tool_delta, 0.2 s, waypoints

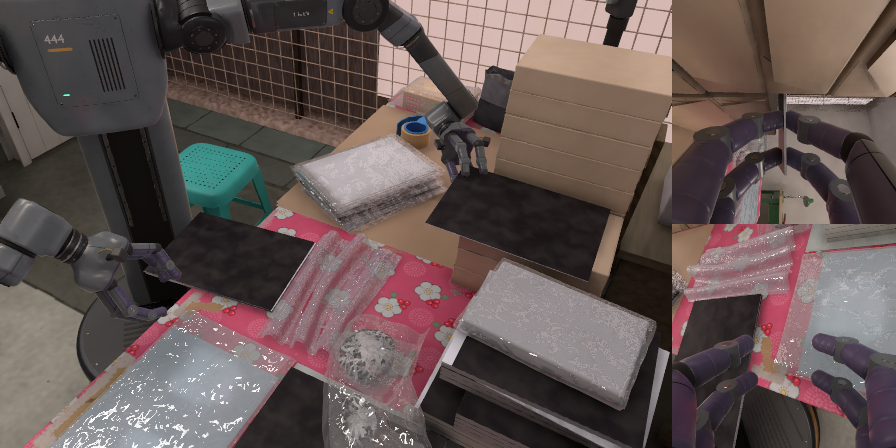R -347 781 739, 62 77 15, -21 34 -92, 59, tips 22 -40 176, 22 39 176, -22 40 176, -22 -39 176. L 325 721 1068, 13 0 -99, 0 -100 0, 0, tips 22 7 174, 22 -8 174, -22 -8 174, -22 6 175. Camera 905, 0 63 77, 100 0 0

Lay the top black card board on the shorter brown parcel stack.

R500500500500500500501t500500501i500500500m500500500r500500500 L500488500500500500500t500482490i500526486m500525487r500472484
